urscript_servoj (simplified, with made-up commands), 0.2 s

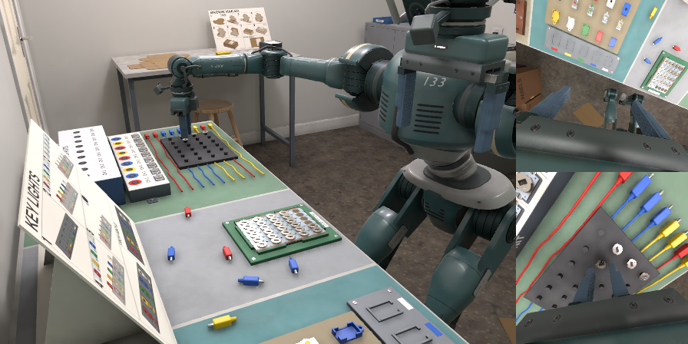R joints 94 77 -90 68 -91 94 33, 433 -592 43, -1 -1 -100, -66 -75 1, 26. L joints 144 44 -122 75 -56 108 -154, 456 323 307, 0 0 -100, 0 -100 0, 110. Torso joints 251. Base. Camera 950 663 501, -48 -77 -41, -84 54 -3
right: servoj([1.6406, 1.3364, -1.5790, 1.1890, -1.5881, 1.6389, 0.5721])
right: rq_move(194)
left: servoj([2.5207, 0.7650, -2.1298, 1.3163, -0.9849, 1.8871, -2.6868])
left: rq_move(0)
set_torso([0.251])
set_base([0.000, 0.000, 0.0000])

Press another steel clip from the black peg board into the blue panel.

right: servoj([1.6158, 1.3365, -1.5849, 1.1899, -1.5823, 1.6096, 0.5727])
set_base([0.000, 0.000, 0.0001])
